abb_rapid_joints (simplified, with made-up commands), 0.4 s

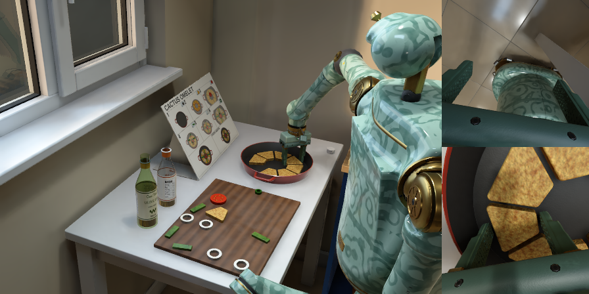R joints 28 96 -84 75 135 -39 37, 185 -684 780, 0 0 -100, 92 40 0, 64. L joints 7 -2 -12 98 40 -122 53, 377 165 710, 0 0 -100, 0 -100 0, 110. Torso joints 336. Base. Camera 442 931 1662, 1 -89 -46, -100 -4 4
T_ROB_R: MoveAbsJ [27.9,95.6,-83.7,74.9,134.8,-39.4,37.5], v10, fine, tool0;
T_ROB_R: g_MoveTo 64.3;
T_ROB_L: MoveAbsJ [7.2,-2.4,-11.6,97.7,39.7,-121.9,53.3], v10, fine, tool0;
T_ROB_L: g_MoveTo 110.0;
Set_torso [336.4];
Set_base [0.0,0.0,0.0];

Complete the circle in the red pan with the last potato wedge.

T_ROB_R: MoveAbsJ [28.0,98.6,-82.4,78.2,133.6,-40.6,39.6], v40, fine, tool0;
Set_base [0.1,0.1,0.0];
